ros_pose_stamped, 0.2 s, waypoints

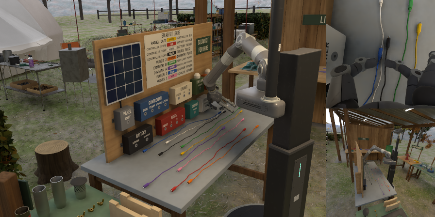R 674 -231 44, 7 -43 -90, -91 -39 11, 20, tips 0 -23 157, 30 124 157, 0 20 160, -30 125 157. Base. Camera -923 1364 851, 78 -53 -33, -57 -82 -4
pose: {position: {x: 0.6742, y: -0.2308, z: 0.0436}, orientation: {x: 0.820, y: -0.528, z: 0.150, w: 0.163}}
gripper: {position: 0.0198}
thumb: {thumb_x: 0.0000, thumb_y: -0.0232, thumb_z: 0.1573}
index: {index_x: 0.0303, index_y: 0.1245, index_z: 0.1568}
middle: {middle_x: 0.0000, middle_y: 0.0199, middle_z: 0.1598}
ring: {ring_x: -0.0303, ring_y: 0.1246, ring_z: 0.1571}
base: {forward: 0.0000, left: 0.0000, turn_left: 0.000}

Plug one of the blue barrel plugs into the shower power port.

pose: {position: {x: 0.6744, y: -0.2367, z: 0.0307}, orientation: {x: 0.794, y: -0.566, z: 0.143, w: 0.170}}
thumb: {thumb_x: 0.0000, thumb_y: -0.0223, thumb_z: 0.1566}
index: {index_x: 0.0303, index_y: 0.1245, index_z: 0.1567}
middle: {middle_x: 0.0000, middle_y: 0.0202, middle_z: 0.1599}
ring: {ring_x: -0.0303, ring_y: 0.1251, ring_z: 0.1572}
